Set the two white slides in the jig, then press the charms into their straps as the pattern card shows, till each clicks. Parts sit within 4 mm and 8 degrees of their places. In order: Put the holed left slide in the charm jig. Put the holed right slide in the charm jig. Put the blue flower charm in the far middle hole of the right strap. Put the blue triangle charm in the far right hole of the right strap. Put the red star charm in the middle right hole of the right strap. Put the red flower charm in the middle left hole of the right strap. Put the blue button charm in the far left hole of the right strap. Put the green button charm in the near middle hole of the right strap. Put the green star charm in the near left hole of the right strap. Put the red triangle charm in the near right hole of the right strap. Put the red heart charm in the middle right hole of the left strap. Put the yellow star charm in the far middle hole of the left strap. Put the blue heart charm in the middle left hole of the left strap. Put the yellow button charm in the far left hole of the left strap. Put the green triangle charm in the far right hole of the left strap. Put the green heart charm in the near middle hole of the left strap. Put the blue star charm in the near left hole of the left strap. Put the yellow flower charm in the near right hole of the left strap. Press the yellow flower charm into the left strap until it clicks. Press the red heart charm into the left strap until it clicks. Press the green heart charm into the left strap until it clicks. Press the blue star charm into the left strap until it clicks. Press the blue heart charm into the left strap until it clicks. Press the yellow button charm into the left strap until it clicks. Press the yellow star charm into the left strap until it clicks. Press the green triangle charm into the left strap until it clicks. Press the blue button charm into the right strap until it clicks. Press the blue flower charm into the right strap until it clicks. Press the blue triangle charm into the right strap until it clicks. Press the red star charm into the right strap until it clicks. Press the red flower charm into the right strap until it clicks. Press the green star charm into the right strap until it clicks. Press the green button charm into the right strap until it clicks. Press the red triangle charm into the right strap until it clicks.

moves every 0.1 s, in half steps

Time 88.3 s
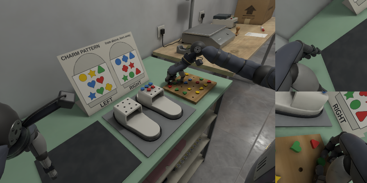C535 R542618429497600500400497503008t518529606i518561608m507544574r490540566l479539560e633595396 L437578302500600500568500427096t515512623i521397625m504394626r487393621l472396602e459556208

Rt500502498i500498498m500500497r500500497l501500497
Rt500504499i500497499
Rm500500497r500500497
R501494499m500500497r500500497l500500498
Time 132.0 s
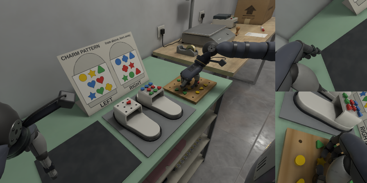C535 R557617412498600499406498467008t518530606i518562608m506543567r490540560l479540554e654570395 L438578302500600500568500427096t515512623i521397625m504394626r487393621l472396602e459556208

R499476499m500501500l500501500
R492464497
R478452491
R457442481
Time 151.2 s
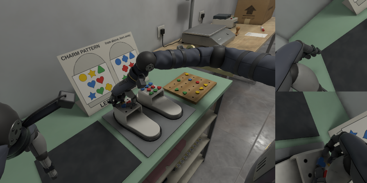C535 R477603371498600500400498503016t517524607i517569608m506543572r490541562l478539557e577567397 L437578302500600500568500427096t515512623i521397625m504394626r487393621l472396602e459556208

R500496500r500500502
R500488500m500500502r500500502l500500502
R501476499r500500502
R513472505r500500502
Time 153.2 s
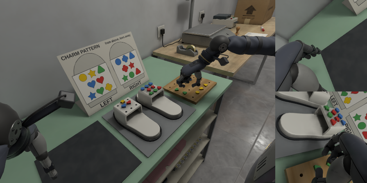C535 R554605400497600500400497503016t517525607i517569608m506543574r490540566l478539559e656565394 L438578302500600500568500427096t515512623i521397625m504394626r487393621l472396602e459556208

R579534530
R560534522
R536532515
R517524509500500500500
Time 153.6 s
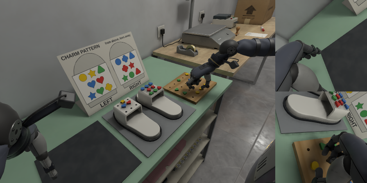C535 R565612404498600500400498503016t517525607i517569608m506543574r490540566l478539559e667562387 L438577302500600500568500427096t515512623i521397625m504394626r487393621l472396602e459556208

R506512503
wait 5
R500500500
hold
hold
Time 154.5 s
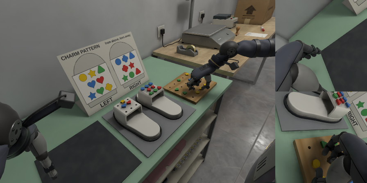C535 R566613404497600500400497503016t517525607i517569608m506543574r490540566l478539559e668562386 L438578302500600500568500427096t515512623i521397625m504394626r487393621l472396602e459556208

R500512500
R500522500
R500524500
R500520500
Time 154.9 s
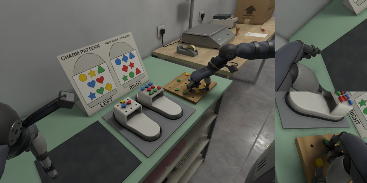C535 R566616404498600500400498503016t517525607i517569608m506543574r490540566l478539559e668563386 L438578302500600500568500427096t515512623i521397625m504394626r487393621l472396602e459556208

R500514500
hold
R500502500
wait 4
Rt500501500
hold
Rt500502500i500498500
Rt501505500i501495500
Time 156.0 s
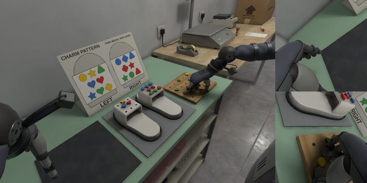C535 R566618404497600500400497503015t517526607i517568608m506543574r490540566l478539559e668563386 L438578302500600500568500427096t515512623i521397625m504394626r487393621l472396602e459556208

hold
Ri501495500
Rt500502500i500495500
Ri500495500
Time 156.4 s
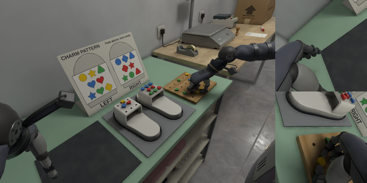C535 R566618404497600500400497503008t518530607i518563608m506543574r490540566l478539559e668563386 L438578302500600500568500427096t515512623i521397625m504394626r487393621l472396602e459556208

Ri500497500
Rt500500499i500498499m500500499
Rt500502498i500498498m500500497r500500497l501501498
hold
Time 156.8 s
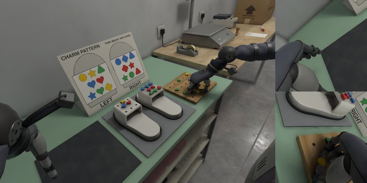C535 R566618404497600500400497503007t517530606i518561608m506543572r490540564l479539558e668563386 L438578302500600500568500427096t515512623i521397625m504394626r487393621l472396602e459556208

Rt501504499i501496499m500500497r500500497l501500497
R500496500m500500497r500500497l500500498
R500492500i501495499m500500497l500500498
R500488500m500500497r500500497l500500498
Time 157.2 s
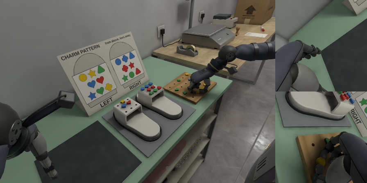C535 R566617404497600500400497503006t518531606i518561608m507543569r490540561l479540555e668563386 L438578302500600500568500427096t515512623i521397625m504394626r487393621l472396602e459556208

R500484500t500502499m500500497r500501498l500501498
R493474496500504500500
R482464493500508500500
R459458486500516500500m500501499r500501499l500501499
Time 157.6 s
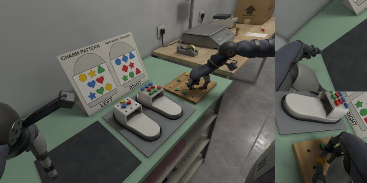C535 R563611403497600501400497507006t518531607i518561608m507543566r490541560l478541554e667563387 L438577302500600500568500427096t515512623i521397625m504394626r487393621l472396602e459556208

R435456479500526500500e450508537
R419458473500530500500e424508548
R409462468500530500500
R406466465500532500500
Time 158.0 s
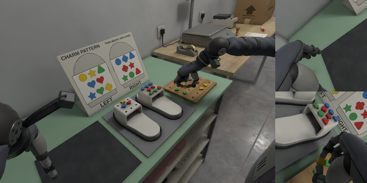C535 R548603398498600501403498526006t518531607i518561609m507544566r490542559l478541553e652565397 L438578302500600500568500427096t515512623i521397625m504394626r487393621l472396602e459556208

R406470465500532500500
R405474467500532500500
R403476468500532500500
R403478465500530500500
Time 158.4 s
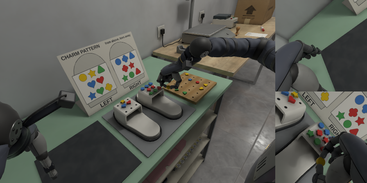C535 R524597391498600501413498550006t518531607i518561609m507544566r490542559l478541553e625566405 L438578302500600500568500427096t515512623i521397625m504394626r487393621l472396602e459556208

R403480465501530501500e366486501
R403484465501532501500e370480492
R403486465500532500500
R403488465500530500500
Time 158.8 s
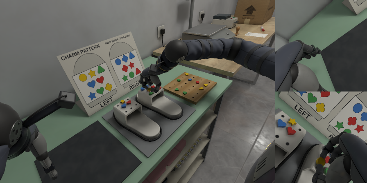C535 R503593384499600501427498569006t518531607i518561609m507544566r490542559l478541553e596563404 L437578302500600500568500427096t515512623i521397625m504394626r487393621l472396602e459556208

R402488464501530501500
R402492464501530501500
R403496465500530500500
R410504467500530500500e400488436
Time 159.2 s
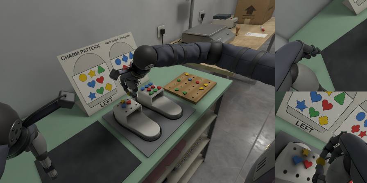C535 R482592377499600502445498583006t518531607i518561609m507544566r490542559l478541553e570560393 L437578302500600500568500427096t515512623i521397625m504394626r487393621l472396602e458556208

R420510471501530501500e418488435
R442516480501526501500
R465520489501518501500
R485518495
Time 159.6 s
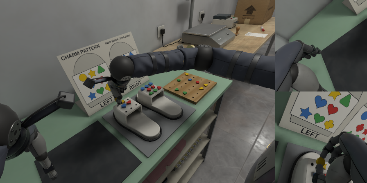C535 R471596373500600502459498591006t518531607i518561609m507544566r490542559l478541553e556559381 L437578302500600500568500427096t515512623i521397625m504394626r487393621l472396602e459556208

R496508498500502503500
hold
R501498501500500500500
hold
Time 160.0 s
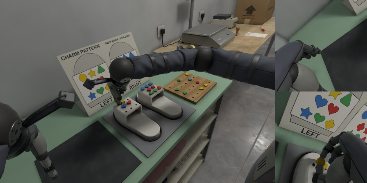C535 R471596373499600502460497592006t518531607i518561609m507544566r490542559l478541553e555560381 L438578302500600500568500427096t515512623i521397625m504394626r487393621l472396602e459556208

R500500500
hold
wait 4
R500510500
R501522501
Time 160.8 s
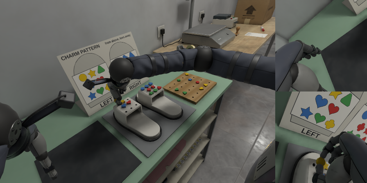C535 R470597373499600502460497592006t518531607i518561609m507544566r490542559l478541553e555560381 L437578302500600500568500427096t515512623i521397625m504394626r487393621l472396602e459556208

R501522501
R501518501
R501514499
R501514499
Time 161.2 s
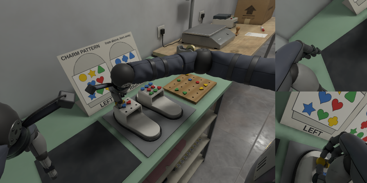C535 R471601373499600502460497592006t518531607i518561609m507544566r490542559l478541553e555563381 L437578302500600500568500427096t515512623i521397625m504394626r487393621l472396602e459556208

hold
hold
hold
hold
hold
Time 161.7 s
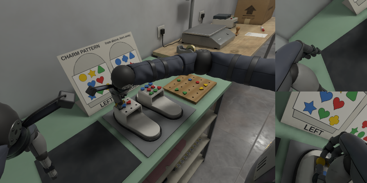C535 R471602373499600502460497592006t518531607i518561609m507544566r490542559l478541553e555563381 L437578302500600500568500427096t515512623i521397625m504394626r487393621l472396602e459556208

Rt499501499r500501499
R500500500i500498499r500500499
R500502500t500499500i500501500r500499500
Rt501498500i500502500r500499501
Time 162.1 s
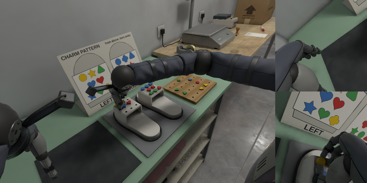C535 R471602373499600502460497592007t518531607i518562609m507544566r490541558l478541553e555564381 L437578302500600500568500427096t515512623i521397625m504394626r487393621l472396602e459556208

Rt500496501i500503500
Rt500495500i500504500
Rt499494500i499507499m500499503r500500502l500499502
Rt499497499i499505499m500499505r500499504l500499504
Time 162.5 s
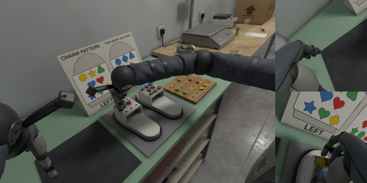C535 R471603373499600502460497592016t518525607i518568608m507544567r490541560l478541554e555564381 L437578302500600500568500427096t515512623i521397625m504394626r487393621l472396602e459556208

Rm500500506r500499504l500500503
Rm500500505r500500504l500500502
Rt500501500m500500504r500500502l500500502
R500496500r500500503l501498503
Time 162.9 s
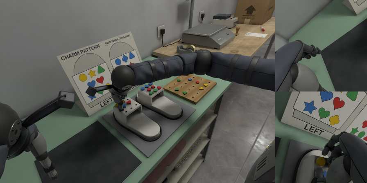C535 R471603373499600502460497592017t517524606i517569608m506543573r490540564l478541557e555564381 L437578302500600500568500427096t515512623i521397625m504394626r487393621l472396602e459556208

R500494500
R500484500l501500501
R503474500l500500501
R520470509500496500500
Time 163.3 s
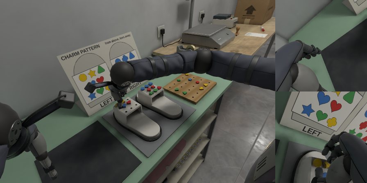C535 R471599373499600502459497591016t517525606i517569608m506543574r490540566l479539559e555562381 L437578302500600500568500427096t515512623i521397625m504394626r487393621l472396602e459556208

R542472518500488500500
R564478530500478500500e571490562
R581486536500468500500
R590492539499462499500
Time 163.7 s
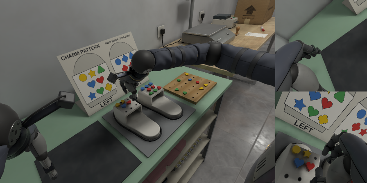C535 R483595378498600503446497584016t517525606i517569608m506543574r490540566l478539560e569561392 L437578302500600500568500427096t515512623i521397625m504394626r487393621l472396602e459556208

R593496539499460499500
R593498539500462500500
R593500539500462500500e626510542
R593504539499462499500e629510531
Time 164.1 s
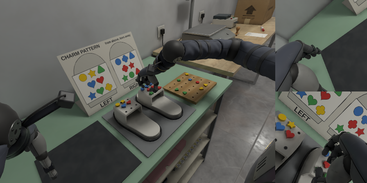C535 R506594387498600502422497562016t517525606i517569608m506543574r490540566l478539560e595563404 L437577302500600500568500427096t515512623i521397625m504394626r487393621l472396602e459556208

R593508539499462499500e630508520
R593510539499462499500
R591512540499462499500
R590516539499462501500
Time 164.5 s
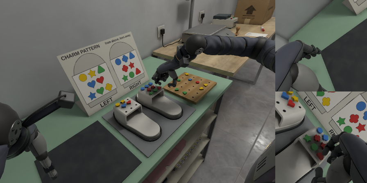C535 R526597395498600501407497538016t517525606i517569608m506543574r490540566l478539560e623565405 L437578302500600500568500427096t515512623i521397625m504394626r487393621l472396602e459556208

R591522537500460500500
R588528537500460500500
R584536536499462499500
R569544531499462499500
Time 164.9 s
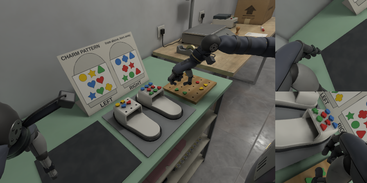C535 R544603403497600500401497510016t517525606i517569608m506543574r490540566l478539560e647566399 L438577302500600500568500427096t515512623i521397625m504394626r487393621l472396602e459556208

R553550524500462500500
R534546515500468500500
R515538507500478500500
R504522502501488499500
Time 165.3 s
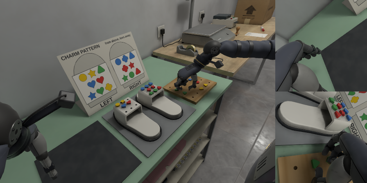C535 R551612405497600499401497490016t517525606i517569608m506543574r490540566l478539560e653568396 L438578302500600500568500427096t515512623i521397625m504394626r487393621l472396602e459556208

R500508500
hold
hold
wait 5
R500502500
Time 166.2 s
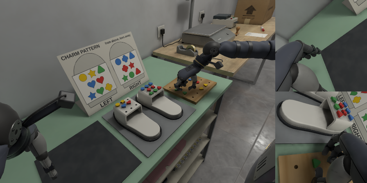C535 R551613405498600500401498489016t517525606i517569608m506543574r490540566l478539560e653568396 L438578302500600500568500427096t515512623i521397625m504394626r487393621l472396602e459556208

R500512500
R503522500
R503522500
R500518500
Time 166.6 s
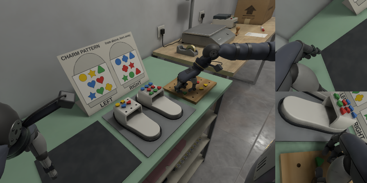C535 R551616405498600500401498489016t517525606i517569608m506543574r490540566l478539560e653569395 L438578302500600500568500427096t515512623i521397625m504394626r487393621l472396602e459556208

R500514500
R500508500
hold
R500500500
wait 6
Ri500499500
Rt500505500i500495500
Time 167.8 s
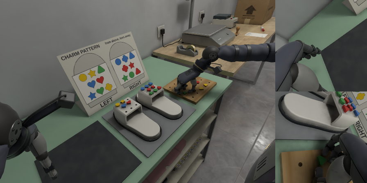C535 R551618405498600500401498489016t517525606i517569608m506543574r490540566l478539560e653569395 L438578302500600500568500427096t515512623i521397625m504394626r487393621l472396602e459556208

hold
Ri500495500
Ri501495500
Rt500501500i501495500
